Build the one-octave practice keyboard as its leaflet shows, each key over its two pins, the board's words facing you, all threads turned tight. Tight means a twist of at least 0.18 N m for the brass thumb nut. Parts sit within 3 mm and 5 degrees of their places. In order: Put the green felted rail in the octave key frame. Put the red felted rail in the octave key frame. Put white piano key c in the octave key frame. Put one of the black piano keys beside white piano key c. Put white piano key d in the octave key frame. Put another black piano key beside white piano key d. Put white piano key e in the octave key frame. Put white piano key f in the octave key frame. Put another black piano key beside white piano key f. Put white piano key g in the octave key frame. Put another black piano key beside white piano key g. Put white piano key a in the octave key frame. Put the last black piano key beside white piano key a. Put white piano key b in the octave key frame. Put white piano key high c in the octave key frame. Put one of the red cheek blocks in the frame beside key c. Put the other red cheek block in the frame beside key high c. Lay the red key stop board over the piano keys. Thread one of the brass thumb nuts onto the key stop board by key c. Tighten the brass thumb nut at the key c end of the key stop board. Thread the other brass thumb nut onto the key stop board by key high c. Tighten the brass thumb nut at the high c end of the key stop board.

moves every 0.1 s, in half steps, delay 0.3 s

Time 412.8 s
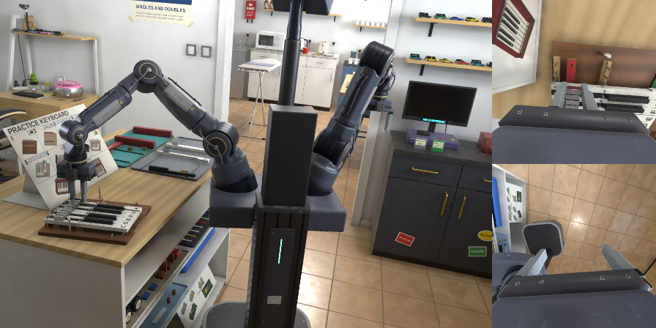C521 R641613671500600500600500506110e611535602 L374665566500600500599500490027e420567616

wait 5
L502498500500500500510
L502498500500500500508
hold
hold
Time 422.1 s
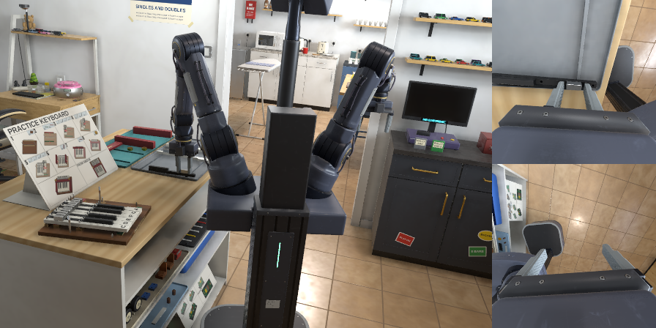C521 R640614666500600500600500506110e610535597 L450669654504600500596496472037e455540621

L500500498
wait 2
L500484498
L500464498
L500438498
L495422495500496500500
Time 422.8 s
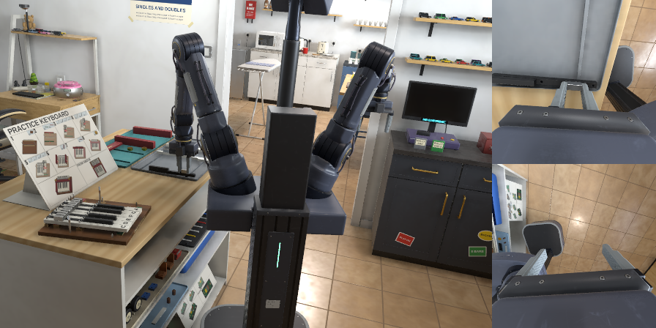C521 R640614666500600500600500506110e610535597 L450669654505600499596495472027e455540619

L481418478500476500500
L464428461498454500500
L452456444496440501500
L443478435496430501500
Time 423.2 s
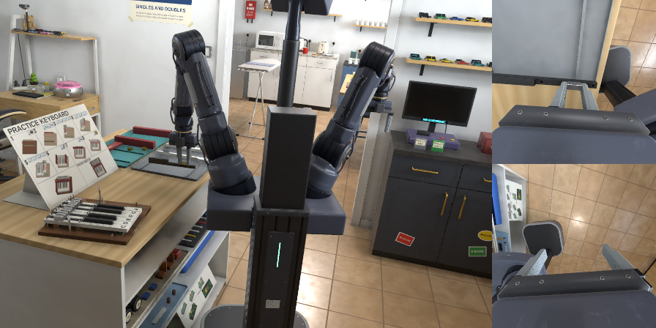C521 R640614666500600500600500506110e610535597 L449655653504600500597496476027e457536600

L438494434496426503500
L438498432496422503500
L440500432496422503500
L440500432496424503500
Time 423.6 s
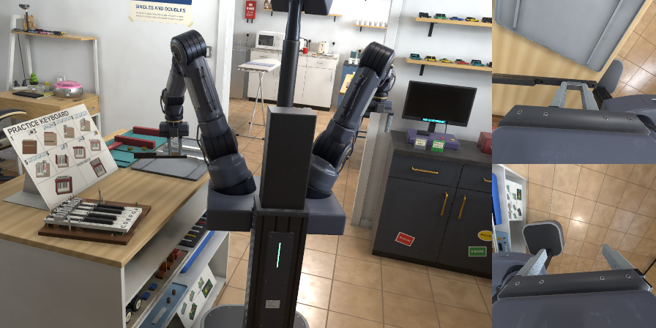C521 R640614666500600500600500506110e610535597 L437646639504600500595496529027e460537586

L440500434496426503500
L441500436498426502500
L440500434498426502500
L438498434498426500500
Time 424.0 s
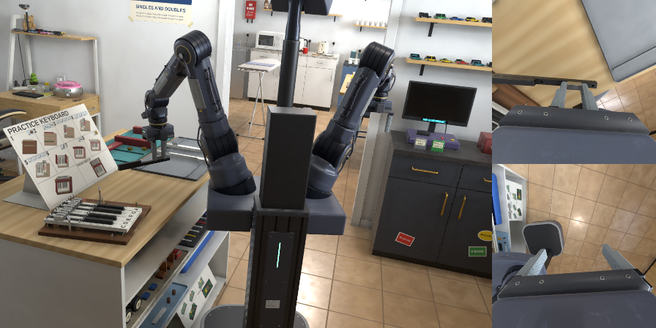C521 R640614666500600500600500506110e610535597 L424647624503600500563498577027e464536583

L441498436498426500500
L440500432496424503500
L440500432496424503500
L440500434498428502500
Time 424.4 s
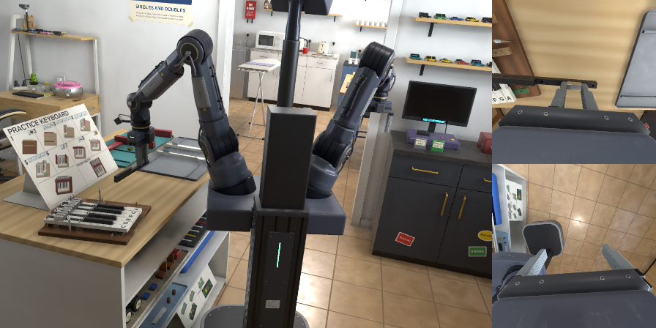C521 R640614666500600500600500506110e610535597 L411646610503600501512499599027e463535589

L438500432498426502500
L438500434498424502500
L440500432498424500500
L440500432498424500500
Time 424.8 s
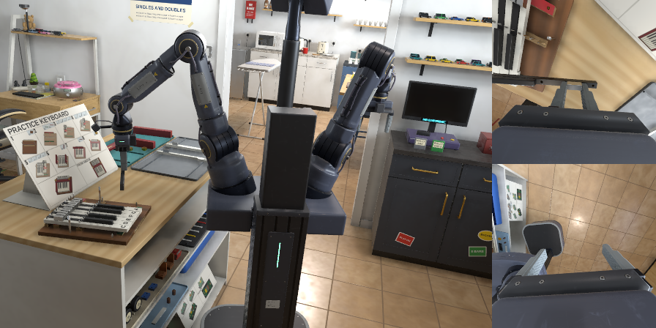C521 R640613666500600500600500506110e610535597 L398647595502600500457500590027e456537601

L440500434498426502500
L443500435498428502500
L449506440500434502500
L456514447500444502500
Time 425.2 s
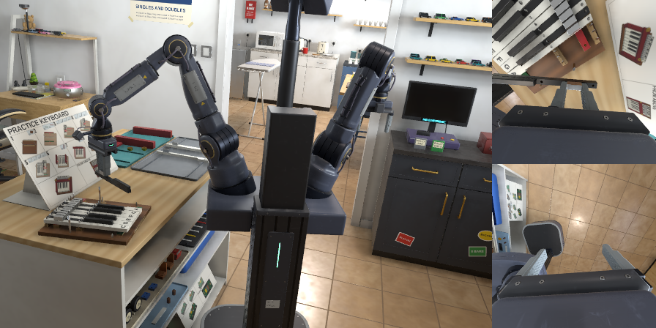C521 R639613666500600500600500506110e610535597 L386647582502600500418501557027e441546614

L469524464500462502500
L485534482498478500500
L495532493
L500526498
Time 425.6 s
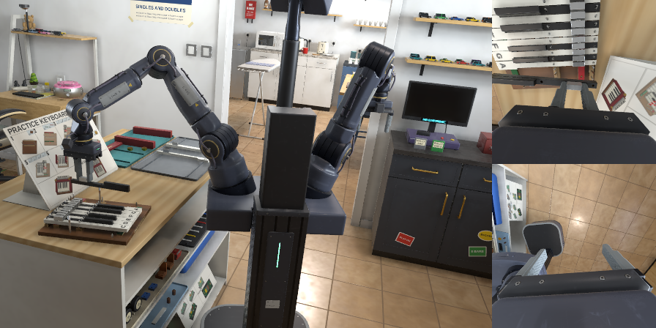C521 R639613666500600500600500506110e610535597 L376649570501600500401500515027e428557616

L502516500
L504512499
hold
L502500500
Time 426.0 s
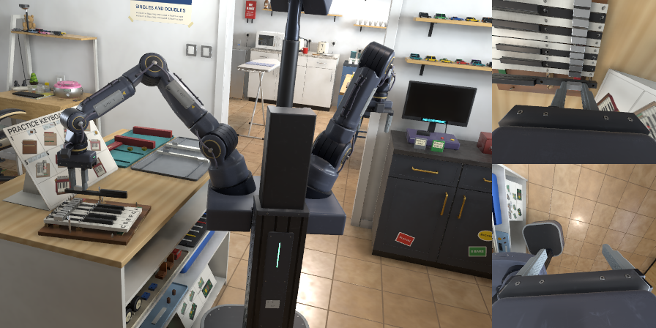C521 R639613666500600500600500506110e610535597 L374656569500600500400500509027e424560616

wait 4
L502498500
hold
hold
L502498500
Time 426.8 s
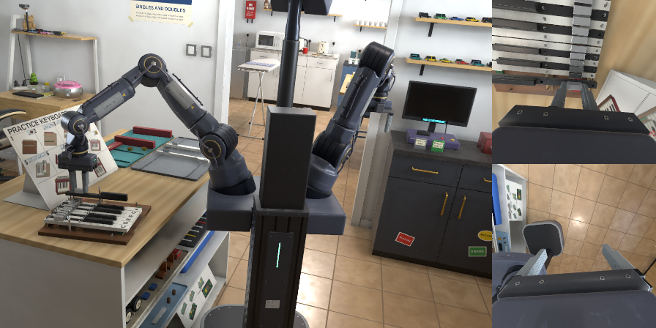C521 R639613666500600500600500506110e610535597 L375657569500600500400500509027e424561616

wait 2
L502500500502500500500
L500504500
L498508502502500500500
L498510502504500499500
L500510500
L502510500
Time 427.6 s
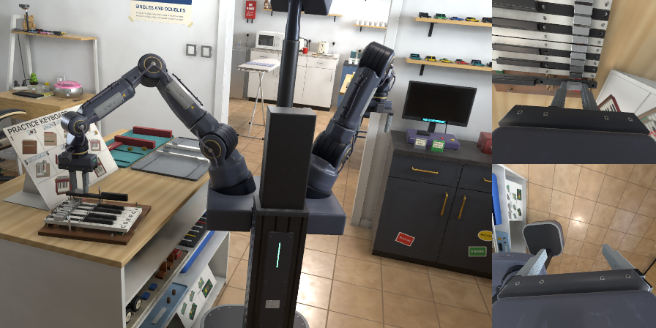C521 R639613666500600500600500506110e610535597 L375658569501600501400501509027e423561616

L502510500
L502510500
L502510500
L502510500
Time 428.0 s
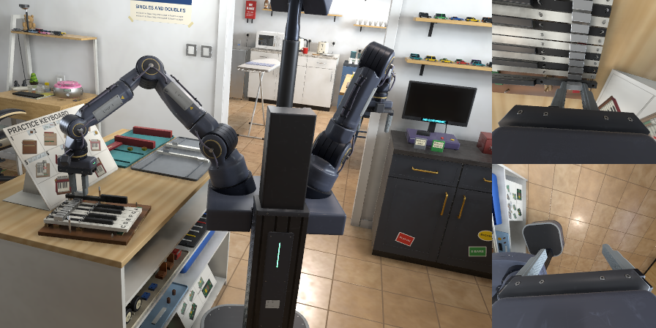C521 R639613666500600500600500506110e610535597 L374661569501600502400501509027e422563615

L502510500
L502510500
L502510500500500498500
L502508500
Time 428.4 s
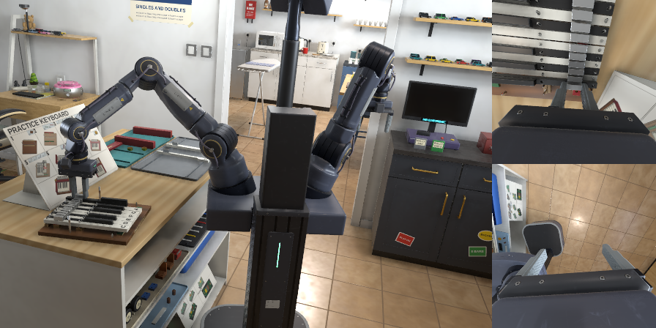C521 R639613666500600500600500506110e610535597 L374663569501600502400500509027e421564615

hold
L502498500
hold
hold
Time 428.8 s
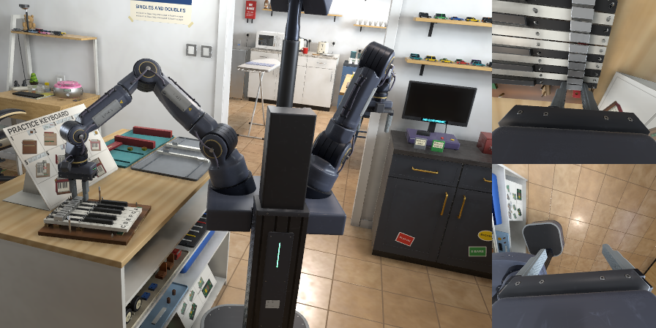C521 R639613666500600500600500506110e610535597 L374665569501600502400501509027e420565615

L502498500500500500500
hold
hold
L502498500500500500510
L502498500500500500508
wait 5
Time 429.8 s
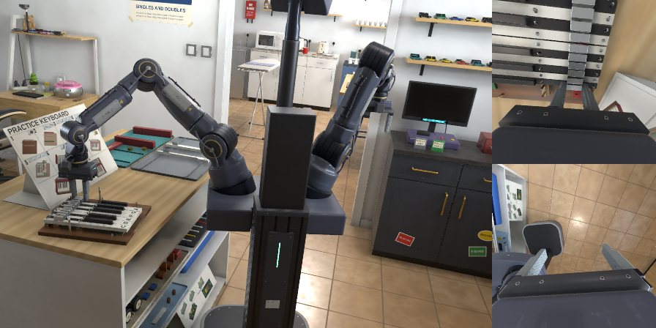C521 R639613666500600500600500506110e610535597 L374665569501600502400501509035e420565615

hold
L500482500
L503464504
L509448521
L518444544500502500500
L527456575
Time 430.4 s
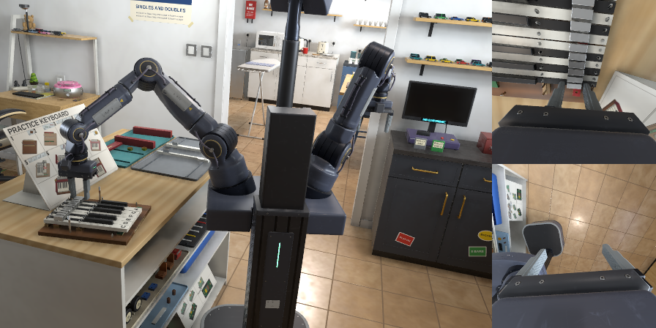C521 R639613666500600500600500506110e610535597 L375660570501600502400501509035e422563615

L536476600500504500500
L540492614
L540498616500504500500
L540500616500504500500
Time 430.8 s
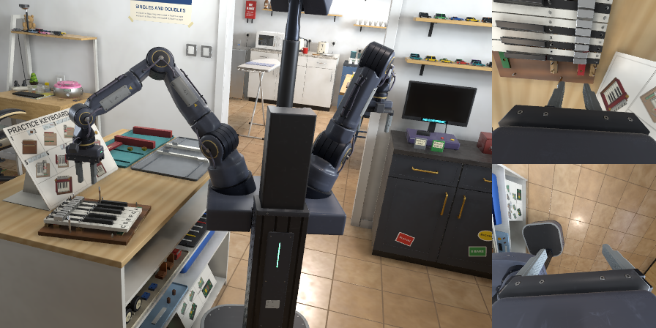C521 R639613666500600500600500506110e610535597 L379652585501600502401501511035e434552620

L538498616500506500500
L539498618e546484524
L538498614500504500503e539490531
L541500618500504500500
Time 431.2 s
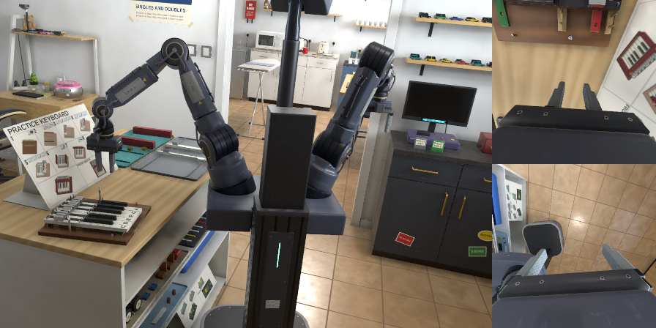C521 R640614666500600500600500506110e609535597 L388652613500600501401500515035e447544623

L541500618500504500500
L540500614502504500500
L540498616502506500500
L538498616
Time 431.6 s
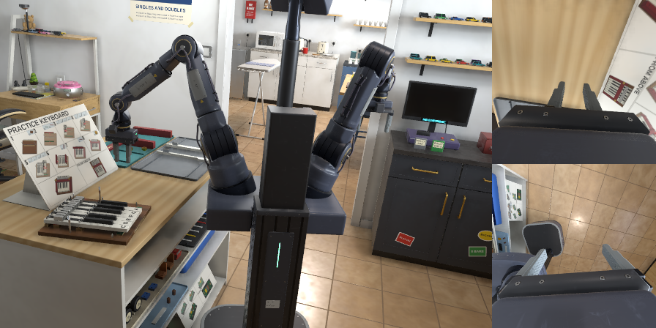C521 R640614666500600500600500506110e610535597 L397652639500600501402500517038e455543631

L538498612500504500500
L538498616500504500500
L538498614500504500500
L540500616502504500500
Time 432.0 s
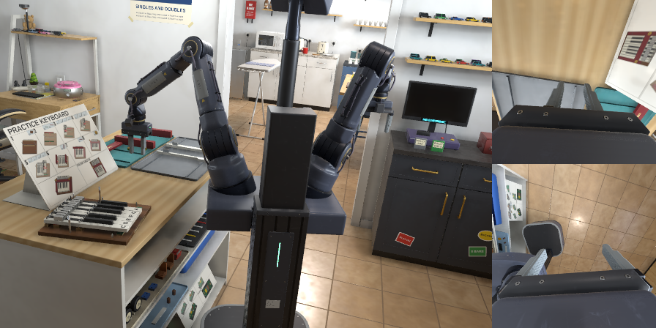C521 R640614666500600500600500506110e610535597 L404652661500600501402500520038e462545641

L540500616502504500500
L538498614500506500500
L537498610
L534502602502504500500
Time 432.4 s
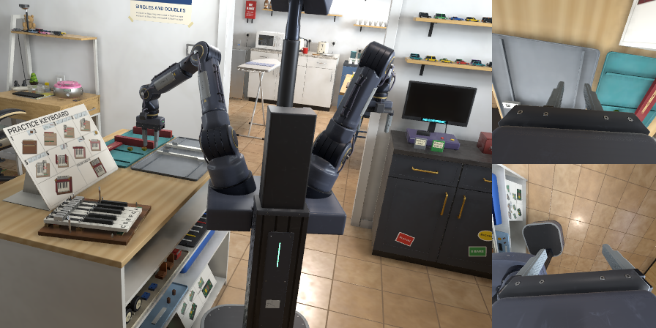C521 R640614666500600500600500506110e610535597 L412652686500600500403500523038e469551653

L531508591502504500500
L523520567
L514528541
L507530519
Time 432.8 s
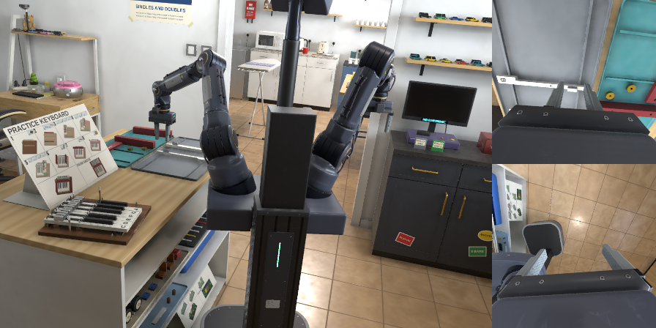C521 R640614666500600500600500506110e609535596 L419653709500600500404500526038e473560663

L501524504
L500518498
L500512498
L500508498
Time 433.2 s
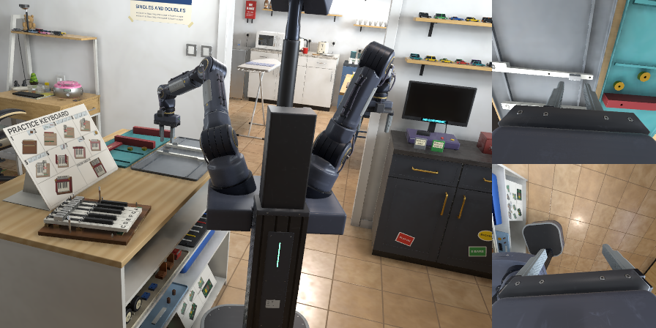C521 R640614666500600500600500506110e609535596 L421659715500600500404500526038e473565667

hold
hold
hold
hold
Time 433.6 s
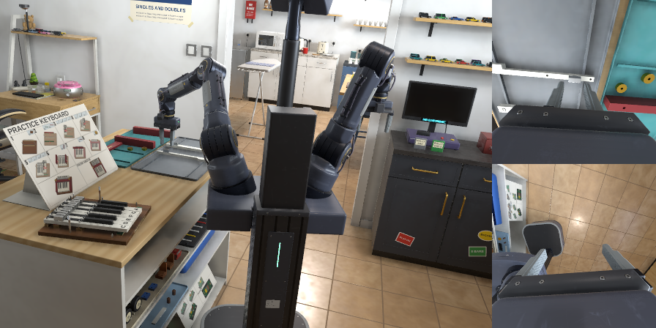C521 R640614666500600500600500506110e609535596 L421661715500600500404500527038e472566668

hold
L498498498
hold
L500498498
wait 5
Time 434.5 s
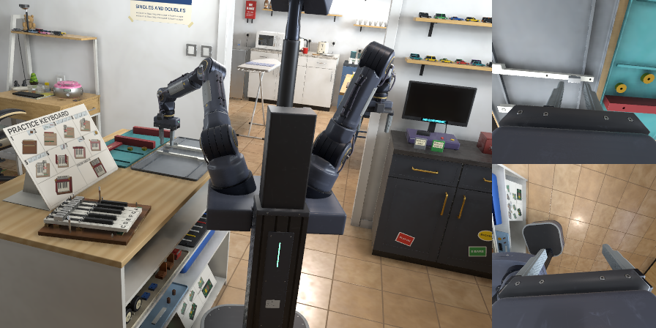C521 R640614666500600500600500506110e609535596 L421661715500600501404500527038e472566668

L500510498498502500500
L500522500
L500528500
L498526498
L500524498
L500518498
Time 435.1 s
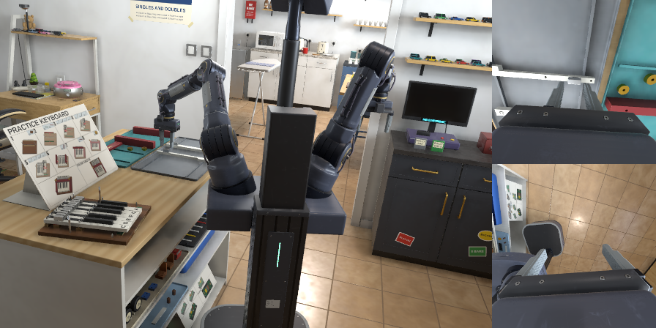C521 R640614666500600500600500506110e609535596 L421666715500600499404500527038e472568669

L500510498
hold
hold
hold
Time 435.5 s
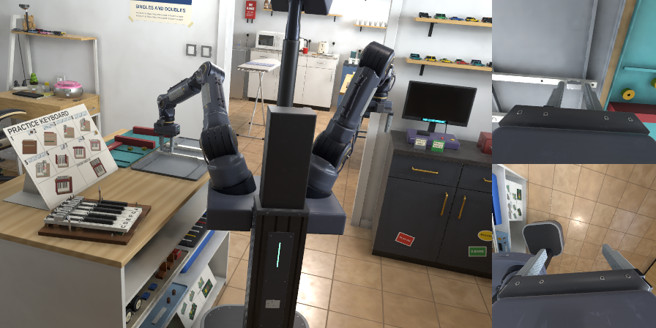C521 R640614666500600500600500506110e609535596 L421669716500600500404500527038e471570671

L500498498500500500462
hold
hold
hold
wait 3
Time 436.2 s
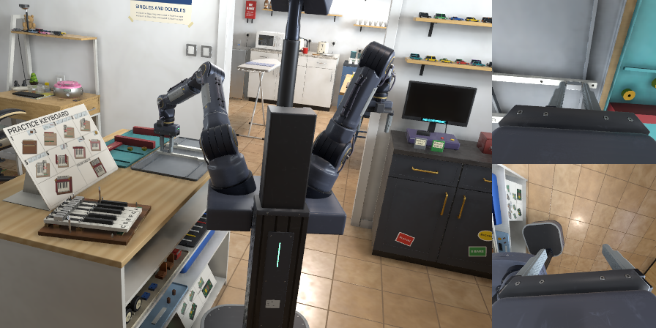C521 R640614666500600500600500506110e609535596 L421669715500600499404500527027e471571671

hold
L500482498
L500464498
L499438496e512478486
L498422488
L489422461500498500500
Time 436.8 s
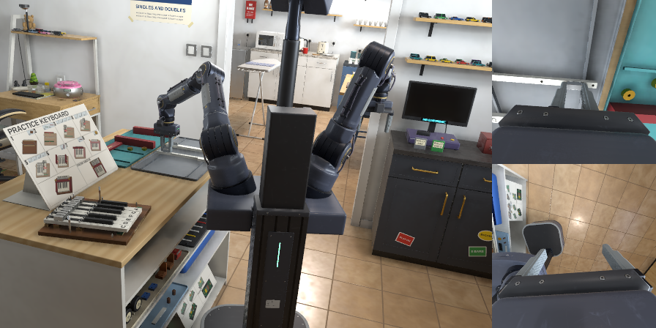C521 R640614666500600500600500506110e609535596 L421667715500600499404500527027e472569669

L479438432
L469460407500496498500
L465482392
L462494386498496500500
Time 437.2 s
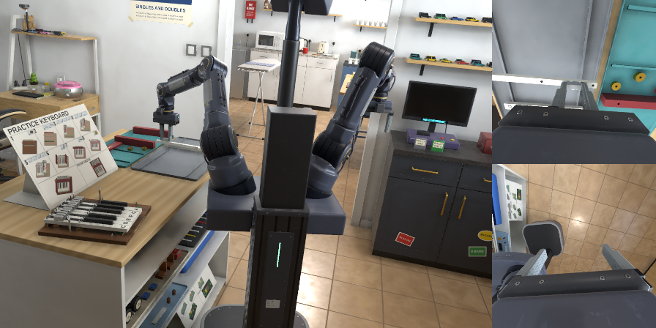C521 R640614666500600500600500506110e609535596 L419652710499600500404500527027e473559662

L462498386498496500500
L464500388500496500500
L462498384500494500500
L462498386
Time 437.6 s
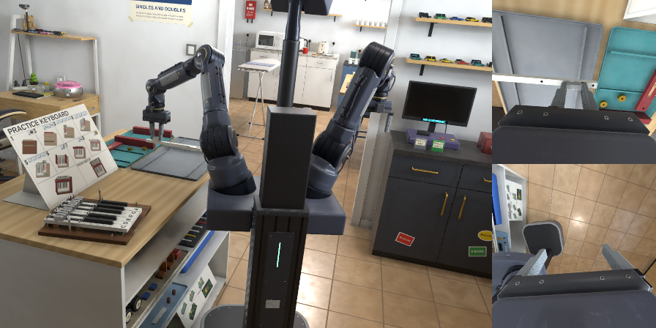C521 R640614666500600500600500506110e609535596 L412648687500600500403500524027e469550651

L462498386500496500500
L462498384500496500500
L462498384498494500500
L462498388
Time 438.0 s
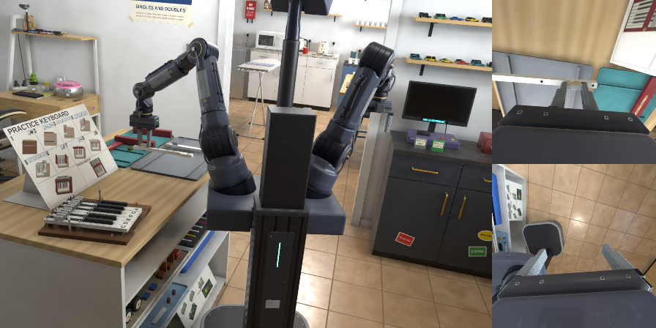C521 R640614666500600500600500506110e609535597 L404648663500600500402500521027e463544639

L462498386500496500500
L462498384500496500500
L464500388500496500500
L464500388500494500500
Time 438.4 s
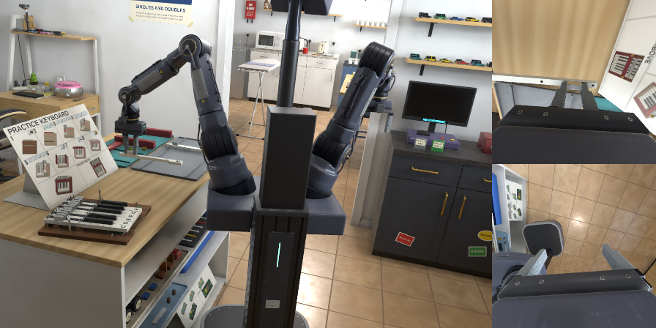C521 R640614666500600500600500506110e610535597 L396648638500600500402500518027e456542628

L462498388
L462498388500496500500
L464498386500496500500
L462498388498496500500
